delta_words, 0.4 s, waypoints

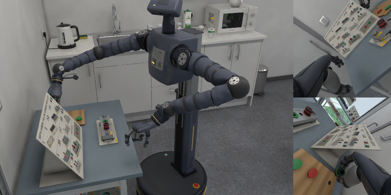R -540 768 1323, -25 96 -12, 21 -7 -98, 21, tips 15 28 124, 24 64 125, 6 65 125, -10 43 56, -22 42 51. L -62 775 983, -25 94 -25, 95 29 13, 66, tips 15 -6 125, 24 -87 125, 7 -87 125, -10 -40 66, -21 -39 59. Base. Camera 897, -1 48 88, 100 2 0

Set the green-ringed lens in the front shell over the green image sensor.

R right 60 up 13 away 1 tipaway 5 ccw 32 tipleft 8 close 14t501519494i498492498m500490496r499500500l501499501 L left 1 down 1 open 1t500500500i500501500m500500500r500500500l500500500 B500500500
